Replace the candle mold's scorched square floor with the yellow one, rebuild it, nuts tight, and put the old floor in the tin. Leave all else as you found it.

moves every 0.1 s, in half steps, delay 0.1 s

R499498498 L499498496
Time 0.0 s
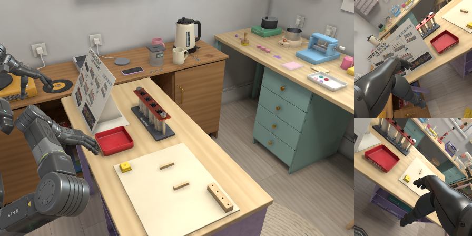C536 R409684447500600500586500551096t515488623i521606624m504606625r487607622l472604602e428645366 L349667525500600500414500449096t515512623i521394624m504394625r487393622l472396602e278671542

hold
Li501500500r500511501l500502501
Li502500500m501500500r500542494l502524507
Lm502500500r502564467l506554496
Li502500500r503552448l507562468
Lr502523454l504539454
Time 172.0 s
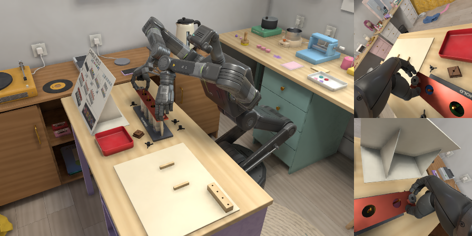C536 R454693583500600500402500520037t515521624i524573625m506573625r490540566l478539560e469639651 L481693522500600500517500599038t515480624i524427625m506427625r490460566l478461560e550638498

R503500497500402500500e468578608
R502500499500404500500
R500502500500414500500
R502500499500432500500 L504500499
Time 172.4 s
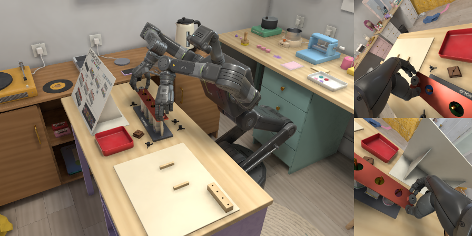C536 R453693583500600500412500452037t515521624i524573625m506573625r490540566l478539560e464651668 L481693522500600500517500599038t515480624i524427625m506427625r490460566l478461560e550639497

R504500499500460500500
hold
hold
R501502498500500500500
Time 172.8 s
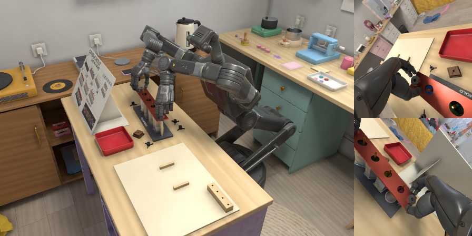C536 R454693583500600500427500432037t515521624i524573625m506573625r490540566l478539560e462657675 L481693522500600500517500599038t515480624i524427625m506427625r490460566l478461560e551639497

hold
R502500499
R502500501t500502500m500499500 Lt500497500i500501500m500501500
R503500503t501510498i500496499m500496499r500500499l501501498 L500500500t501490499i500504500m500505499r500500498l501500499
Rt500503500i500499500m500499500r500500501l501500500 Lt500496500i500502500m500502500r500500499l501500500
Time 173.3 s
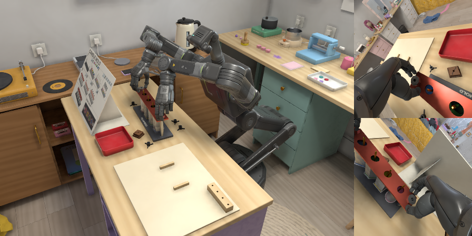C536 R453693584500600500427500432036t515521624i524573625m506573625r490540566l478539560e462657675 L481693522500600500517500599037t515479624i524427625m506427625r490460566l478461560e551639497

Rt500498500 L500502500t500502500i500500501m500499500r499500500
R502500499r500500501l500500501 Li500498500r500500501
Rt500503501i500496501m500495501 Lt500501500i500506500m500505500
Rt500510500i500490500m500489500 Lt500501500m500511500
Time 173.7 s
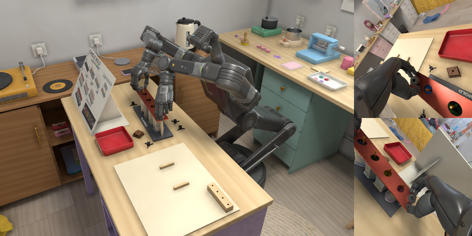C536 R453693584500600500427500432034t515523624i524572625m506571625r490540566l479539560e462658676 L480693522500600500517500599034t515478624i524429626m506428625r490460566l479461559e550639498

Rt500505500i500494500m500495500 Li500507500
Rt500507498i499497499m500497498r500500499l500500499 Li500506500m500505500
R502502499t501517495i499494498m500493496r500500497l500500497 Lt500497500i500502500m500502499
Rt503527490i498489496m500488494 Lt501488498i499505498m500505497r500500498l500500499
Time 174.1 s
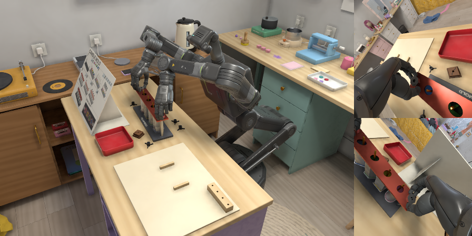C536 R453693584500600500427500432024t515527624i524566625m506567626r490540566l479539560e462658676 L480693522500600500517500599027t515478624i524436626m506436626r490460566l479461560e550639498

Rt502519494i499492498m500491497r500500497l501500497 Lt502478494i498509496m499510495r500500497l500500497
Ri499491498m500490497r500500497l501501498 Lt502473491i498513495m499513494
Rt502519494r500500497l501501498 Lm499513494r500500497l501500497
Rt502522493i498489497m499488496r500500497l500500498 L504500499t501478493m500513495r500500497l501499497
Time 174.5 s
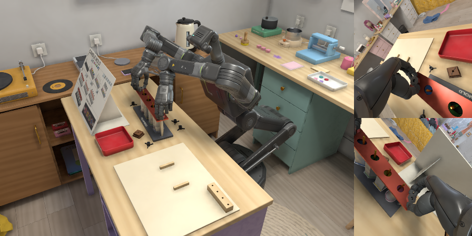C536 R453693584500600500427500432021t515529624i524565625m506566625r490540562l479540556e462658676 L480693522500600500517500599021t516472624i524437625m506436625r490460563l479461557e550639498

Rt501518494i498492497m499491496r500500497l500500498 Lt500484495i499510497m500511496
Rl500500498 Lr500500497l500500498
Rt502521493i499491497m500490496r500501497l500501498 Lr500500497l500500498
Rt502524492i498489497m500489496l500501498 Lt500482495l500500498
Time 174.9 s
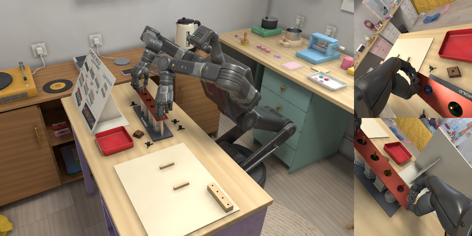C536 R453693584500600500427500432021t515529624i524565625m505565625r490540559l479540553e462658676 L480693522500600500517500599021t516473624i524437625m506436625r491460560l479460554e550639498

Rt502527490i498488496m500488495 Lt501479493i498512496m499513495r500499498l500499498
R501500498500504500500t501519494i498492498m500491497r499501499l500501499 Lt501475492i497514496m499515494
R501500498500524500500t502521493i499491498m500490497l500501499e506494507 Lr499499499
R502500499500544500500t502524491i498489497m500489496r500501499 Lr499499499l500499499
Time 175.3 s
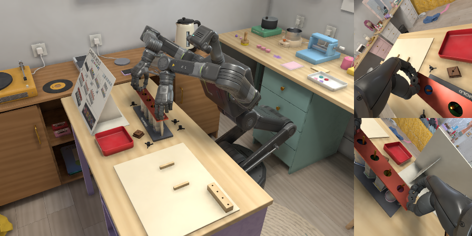C536 R453693584500600500426500432021t515529624i524565625m506565625r490541557l478541552e462658676 L480693522500600500517500599021t516473624i524437625m506437625r491460558l479459552e550639498

R502500499500556500500t503527490i498487496m500488495r500502499 Lt501475491i498514495
R501500498501560502500t505526490
R501500498501560502500t507526490e507472473 Lr500498499
R501500498500558500500t509526490
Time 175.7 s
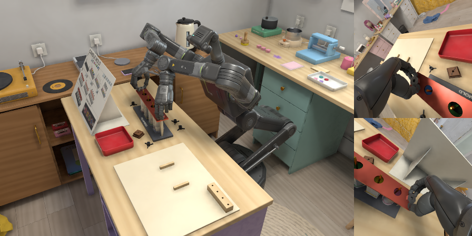C536 R453693584500600500407500463019t510530624i524564625m506564625r490543556l478542551e463651669 L480693522500600500517500599020t516472624i524437625m506437625r490459557l478459551e550639498

R502500499500558500500
R502500499502556499500t514526490
R504500499500498500500
Rt517526490
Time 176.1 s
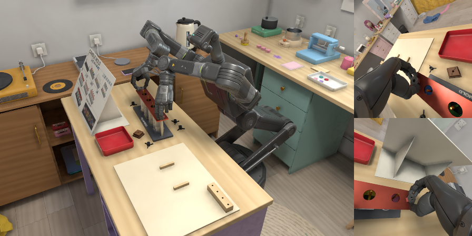C536 R453693584500600500400500502017t506531623i525564625m506564625r490543556l478542551e465645659 L480693522500600500517500599020t516472624i524437625m506437625r490457556l478458551e550638498

hold
Rt515525490i496486495m500490496
Lt499476491m500515493
R504500499t516526490
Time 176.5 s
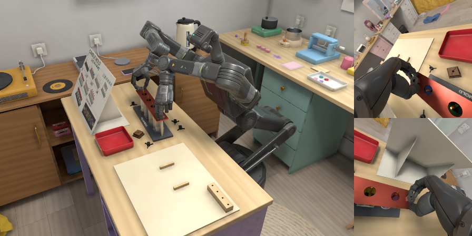C536 R453693585500600500400500492018t509531623i525565625m506563624r490543556l478542551e464647662 L480693522500600500517500599020t516472624i524437625m506437626r490457556l478458551e550638498

hold
hold
Rt517526490
hold
R504500499
Rt518526489i497484494m500491496
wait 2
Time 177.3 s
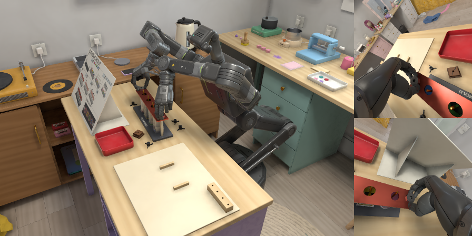C536 R453693585500600499400500491019t511531623i525567625m506563624r490543556l478542551e464647662 L480693522500600500517500599022t516473624i524436626m506436626r490457556l478458551e550638498

Rt511516495i497490497m500495498 Lt499485496i498508498m499509497
Rt502503500i499498500m500499500 Lt500497500i500501500m500502500
Rt500499500i499501500m500501500 Lt500501500i500499500m500499500
Rt500498500i500501500m500502500 Lt500501500i500499500m500499500
Rt501498500i500502500m500502500 Lt500502499i500498499m500498499
Rt501498500i500502500m500503500 Lt500502499m500498499
Rt502491500i499507500m500508500r500498502l500499502 Lt500507500i500492499m500491499r500501502l500501501
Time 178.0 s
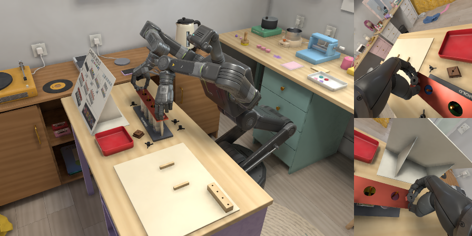C536 R454693585500600499400500491023t510529623i525569625m506565624r490543556l478542551e464647662 L480693522500600500517500599026t516475624i524434625m506434626r490457556l478458551e550638498

Rt504489501i499508500m501511501r500499504l500499503 Lt499506501i500491500m500491500r500503504l500501503
Rt503492501i499505500m501508501r500498507l501498506 Lt499504501m500493500r500502506l501503504
Ri499500500m500503501l500499504 Lm500498500r500501504l501501505
R501496498t501500500r500500504 L502498499i499500500
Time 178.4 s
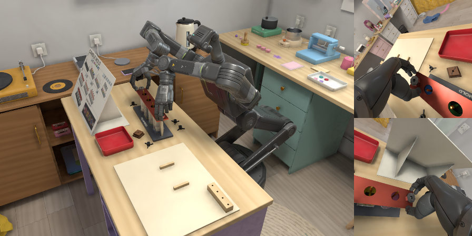C536 R454693585500600499400500491042t514519624i524576625m506575625r490541561l478540555e464647662 L480693522500600500517500599041t515481624i524426625m506425625r490460561l479461554e550638498

R501486496m500499500r500500502l500500502 L502486499r500500502l500500503
R502480493r500500502 L504480499r500500502
Lr500500502l500500502
R503496497r500500502l501500501 L503498497r500500502l500500502
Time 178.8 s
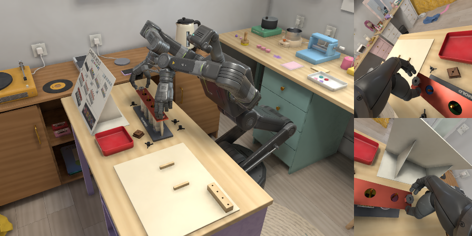C536 R454690584500600499400500491040t514519624i524575625m506574625r490541565l478540558e465646661 L480690522500600500517500599041t515481624i523426625m506425625r490460564l479461558e551638498

Rr500499501 Lr500500502
Rr500499501l500500501 Lr500500502
Rl500499501 L504500499
R504490499 L504490499
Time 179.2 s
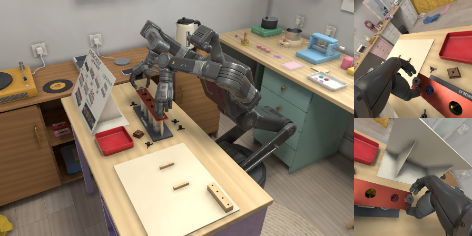C536 R453691584500600499400500491040t514519624i524575625m506574625r490540566l478540559e465646661 L480690522500600500517500599041t515481624i523426625m506425625r490460566l478461560e551638498

R504480499 L503476497t500498500m500501500
R506468498 L498464494500506500500t500495500i500504500m500505500
R512464499t501501500i500498500m500498500 L494460491500514500500
R523464500500492500500i500499500m500499500 L493470487500530500500t499500500i500501500m500501500
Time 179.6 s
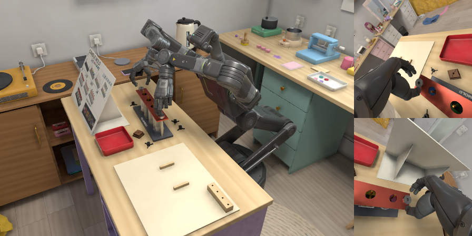C536 R454686584500600499400500492040t514519624i524575625m506574625r490540566l478539559e466645661 L480685521500600500520500598035t515478624i523428625m506428625r490460566l478461560e552637499

R537470499500482500500t501510499i500495500m500495499r500500499l501500499 L493486487500550500500t500494499i500502500m500502499r500500499l501500499e513504488
R551482497501472502500t500503500i500497500m500497500r500501500l501500500 L492496486501562502500t500499500i501500500m500501500r500501500l501500500
R565492495501464502500t500507499i500496499m500496499r500500499 L490498486501566502500t501494499i500503500m500503499r500500499e511536462
R574506489500460500500t500498500i500499500m500500501r500500501l500500501 L488500485500564500500t500502500i500500501m500500501r500500501e504544460
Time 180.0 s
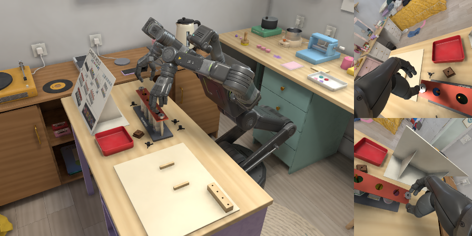C536 R464680584500600499404499473030t515525624i524570625m506570625r490540566l479539559e468643663 L477681519500600500558500581029t515474624i524430625m506431625r490460566l479461559e558641491

R578520482500458500500t500506499i500496499m500497499r500500499l500501500 L485502481500566500500e506540467
R570534469502458499500t500498501i500500501m500500501r500500501l500500501e482526501 L485502481501566502500
R557548456502458499500e469542483 L487506483501566502500
R548554446499460498500e468542480 L487506483501566502500
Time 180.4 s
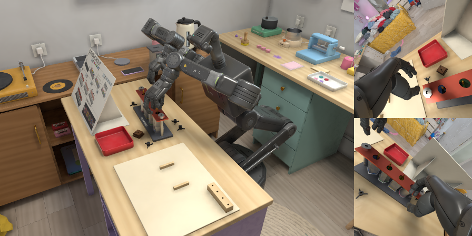C536 R477685579500600500414500449027t515527624i524568625m506569625r490540566l479539560e467644661 L474681516500600500586500551031t515476624i524430626m506430626r490460566l479461560e562649484

R543560445499462498500i500501500e474538478 L487514483500566500500
R543560443500464500500 L487522483500566500500
R541562444500466500500r500500499 L487540483500564500500
R540560442498466501500 L487568481501562502500
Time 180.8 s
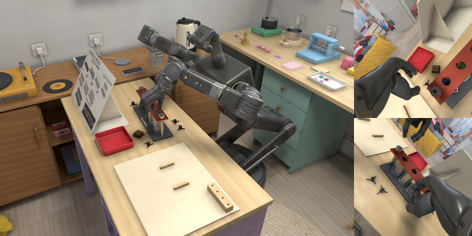C536 R485697568500600501431500427030t515524625i524570626m506570626r490540567l479539560e462649651 L470685512501600500600499506032t515476624i524430626m506430626r490460566l479461560e564658478

R539558444498466501500 L487594483501560502500
R539554451500468500500 L488608485500556500500
R534548456500472500500 L488604487498554501500e474552495
R526538464500480500500 L493580487499542502500
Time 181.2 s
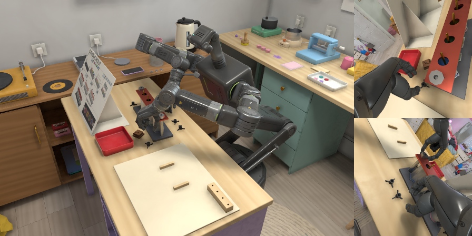C536 R494710556500600501452500412030t515524625i524570626m506570626r490540566l479539560e458658637 L467707509501600500592499460032t515476624i524430626m506430626r490460566l479461560e562675473

R518526475498486499500 L496552493501528502500
R513514486498492499500 L501530496500514500500
L501512498500506500500
R504502499
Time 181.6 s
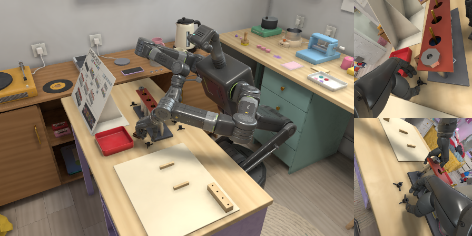C536 R496714552500600500459500409030t515524625i524570626m506570626r490540566l479539560e458660634 L466714508500600500585500448032t515476624i524430626m506430626r490460566l479461560e561679472

hold
L502502499
hold
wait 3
R501512498501502502500 L500514500500506500500
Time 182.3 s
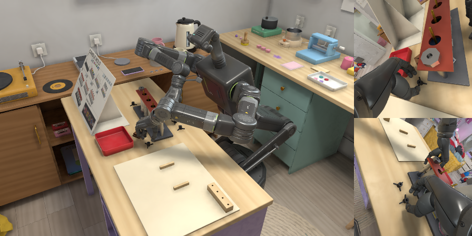C536 R496714552500600499458500409030t515524625i524570626m506570626r490540566l479539560e457660634 L466714508500600500585500448032t515476624i524430626m506430626r490460566l479461560e561679473

R501524498501504502500 L500528500500514500500
R501534498502506499500e493510512 L500536500500518500500
R501532498502506499500t500503500i500496500m500496500e493510512 L502532499500516500500t500499501i500505500m500503500
R501520498500504500500t500506500i500494500m500494500 L502522499t500496501i500507500m500506500
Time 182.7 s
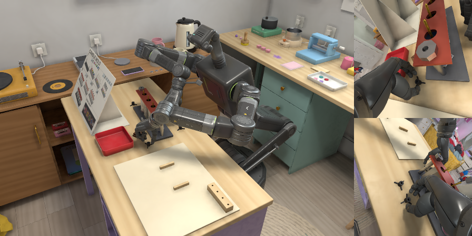C536 R496719552500600500456500410030t515524625i524570626m506570626r490540566l479539560e457662632 L465719508500600500580500440031t515476624i524430626m506430626r490460566l479461560e559683472

R504510499i500494500m500494500 L502510499t500496500i500507499
Rt500505500i500494500m500494500 Lt500494500i500508500m500506500
Rt500505500i500494500m500494500 Lt500494500i500507500m500506500
Rt500505500i500494500m500494500 Li500506500m500506500
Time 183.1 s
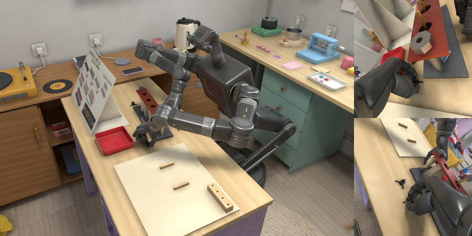C536 R496721552500600500455500411017t515531625i524562626m506562626r490540566l479539560e457662632 L465721508500600500579500438019t515471624i524439626m506437626r490460566l479461560e559684472

Rt500505500i500494500m500495500 Lt500495500m500506500
Rt500502499i500498499m500498499l500500499 Lt500495500
Rt500506498i499497499m500498498r500500499l500500498 Lt500498499i500502499m500501499
Rt501511496i499496498m500496497r500500497l501500497 Lt500494498i499504499m500503498r500500499l500500499
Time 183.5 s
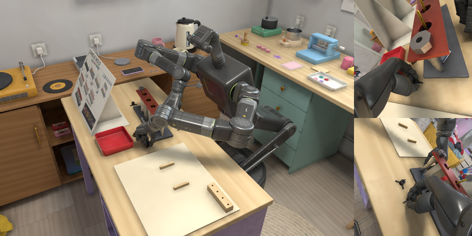C536 R496721552500600500455500411010t515533625i524558626m506557626r490540566l479539560e457662632 L465721508500600500579500438010t515467625i524443626m507442626r490460566l479461560e559684472

Lt501490496i499506498m499505497r500500497l500500497
Rt501511497i499494498m500495498r500500497l501501497 Lt501488496i499506498m499506497
R502494499r500500497 L504496499t501492498i499504499m500504498r500500497
R502482499m499495498l500500498 L504486499r500500497l501500497
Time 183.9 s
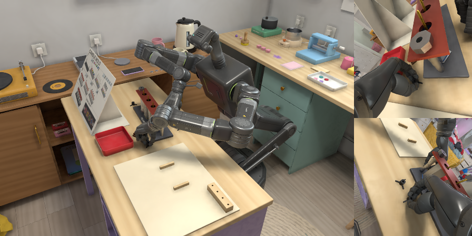C536 R496721552500600500455500411007t516535624i524558625m507557625r490540563l479539557e457662632 L465721508500600500579500438007t515466624i524444625m506443625r490460564l479461557e559684472

R499466498r500500497l500500498 L502474499m500503499r500500497e486478508
R496452501 L502464499t501493498r500500497
R490442503r500501497l500501498 L503456503r500500497l500500498
R481438505 L506448507
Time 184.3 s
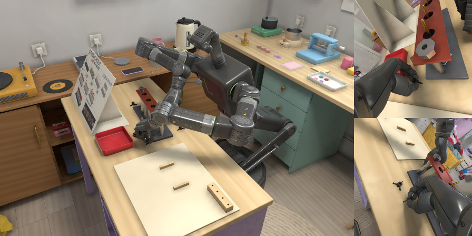C536 R495714552500600500455500411007t516536624i524558625m506557625r490540560l479540554e458659634 L465716508500600500579500438008t515466624i523444626m506443625r490460561l479461555e559681473

R470426506 L506436509
R461416510500502500500r499501498l500501498 L507430511i499505498r500499498l500499499e483458515
R454408512 L508424516
R448408514 L510420522
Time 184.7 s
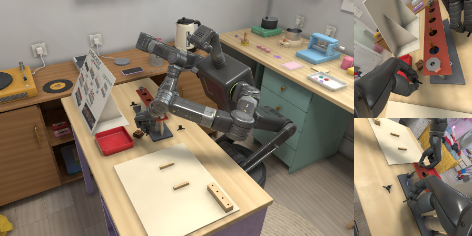C536 R488696554500600500454500411007t516536624i524558625m506557625r490541557l479541552e460653643 L466701510500600500579500438008t515466624i523444626m506443625r491460558l479460553e558673475

R438420516t500510497r500502499l500501499 L514428529500498500500r499499499l500499499
R423438520500502500500 L517434539500496500500
R413464523 L521450548
R411490523501504502500e489528559 L523466554500496500500r500498499e490464517
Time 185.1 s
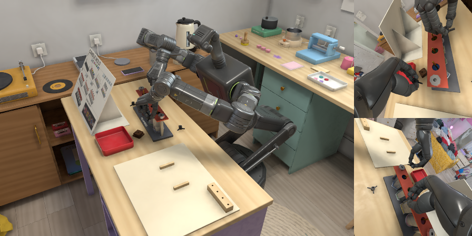C536 R473681559500600500453500412007t515536624i524558625m506557625r490543556l478542551e459653650 L469686517500600500580500440008t515466624i523444625m506443625r490459557l478459552e557667477

R425510520e489530553 L521484548
R448514514e490528542 L515494535
R473510507e494520531 L511498520
L506502507502498501500
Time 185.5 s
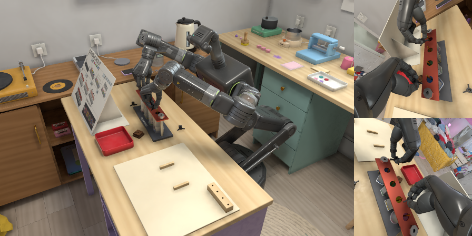C536 R459682563500600500452500412007t515536624i524558625m506557625r490543556l478542551e458657655 L472683527500600499581499441008t515466624i523444625m506443625r490457556l478459552e558663478

hold
hold
hold
hold
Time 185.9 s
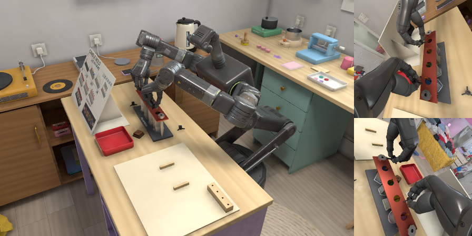C536 R458682563500600500452500412007t515536624i524558625m506557625r490543556l478542551e458657656 L472683527500600500581500442008t515466624i523444625m506443625r490457556l478459552e558663478

hold
R513504493 L509504510
R524510488 L514510523
R529512484 L518512528
R525510485 L517510525
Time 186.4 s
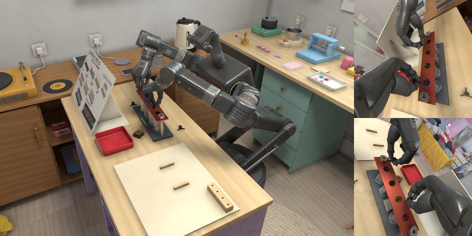C536 R461683561499600500452500412007t515536624i524558625m506557625r490543556l478542551e458657654 L474684530500600500581500442008t515466624i523444625m506443625r490457556l478459552e558664477

R516508490 L510506516
R507504496
hold
hold
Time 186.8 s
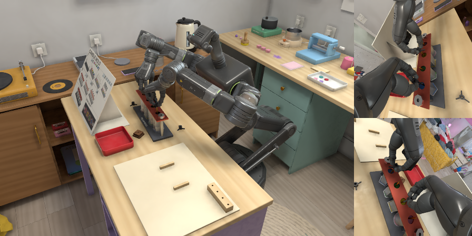C536 R463684560499600500452500412007t515536624i524558625m506557625r490543556l478542551e458657653 L475685533500600500581500442008t515466624i523444625m506443625r490457556l478459552e559663477

R504500499t500510497i499493498m500496499 L504502499
R504502499 L504504499
R504504501 L503506497
R504508501 L503508497
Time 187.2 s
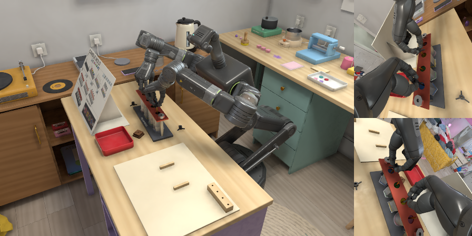C536 R463684560499600500452500412007t515536624i524557625m506557625r490543556l478542551e458657653 L475685533500600500581500442008t515466624i523444625m506443625r490457556l478459552e559664477

R504510499 L504510499
R503510497 L504512499
R501510498 L504512499
R502512499 L503512497
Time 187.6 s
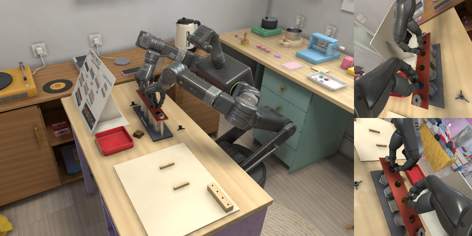C536 R464686560499600500452500412006t515536624i524557625m506557626r490543556l478542551e458657653 L476687533500600500581500442008t515466624i523444625m506443625r490457556l478459552e559664477

R502512499 L503512497
R504512499 L503512495
R503510497 L505512495
R503510497 L507512494
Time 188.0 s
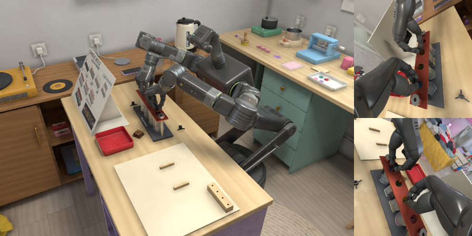C536 R464689560499600500452500412006t515536624i524557625m506557626r490543556l478542551e457659653 L476689533500600500581500442008t515466624i523444625m506443625r490457556l478459552e560666476

R504510499 L507510494
R502512499 L505510495
R502512499 L503512497
R502510499 L504512499
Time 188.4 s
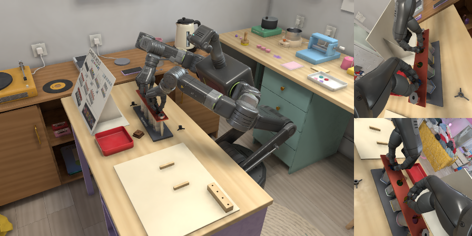C536 R464690560499600500452500412006t515536624i524557625m506557626r490543556l478542551e457659653 L476691532500600500581500442008t515466624i523444625m506443625r490457556l478459552e560667476

R504510499 L504510499
hold
R501504498 L502504499
hold
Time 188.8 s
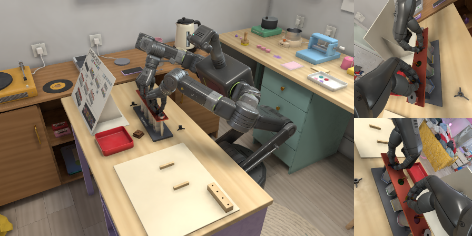C536 R464692560499600500452500412006t515536624i524557625m506557626r490543556l478542551e456660654 L476693532500600500581500442008t515466624i523444625m506443625r490457556l478459552e561668475

hold
hold
Rt501505499i499497499m500498499 Lt501497499i500503499m500501499
Rt501500500i500500501m500499500 Lt500499500i500501500m500501500
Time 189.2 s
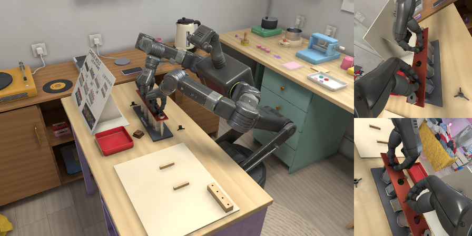C536 R464692560499600500452500412007t515535624i524557625m506557626r490543556l478542551e456660654 L476693532500600500581500442008t515466624i523444625m506443625r490457556l478459552e561668475

Rt500499500i500501500m500501500 Lt500501500i500499500m500499500
Rt500499500i500502500m500502500 Lt500501500i499498500m500498500
Rt500499499i500503499m500503499 Lt500502500i500497500m500497500
Rt500498500i500503500m500503500 Lt500503500i500497500m500497500
